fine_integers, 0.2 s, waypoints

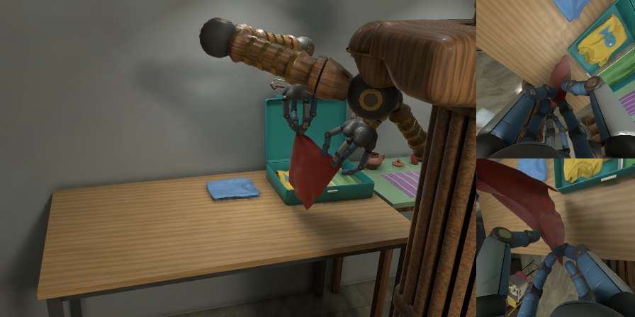R 430 120 277, 31 41 -86, -75 -45 -48, 78, tips 0 -55 179, 9 0 178, 0 43 179, -10 0 178. L 576 205 366, -4 -2 -100, 100 -7 -4, 38, tips 0 30 179, 10 0 178, 0 -28 179, -9 0 177. Base. Camera -897 902 872, 89 -28 -37, -29 -96 3
43023,12035,27724,-23056,12230,-1092,7799,0,-5500,17904,939,-14,17761,-5,4259,17884,-993,13,17792,57636,20508,36615,-22856,-21336,668,3804,0,3007,17868,1023,0,17809,19,-2757,17912,-902,-21,17748,0,0,0

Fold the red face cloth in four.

42541,12111,28502,-23137,13344,-1161,7797,0,-5502,17900,278,-12,17438,-4,4250,17889,-318,11,17436,58270,19770,36209,-22657,-21468,596,3799,0,3009,17871,258,-2,17407,19,-2744,17915,-488,-8,17584,0,1,-4
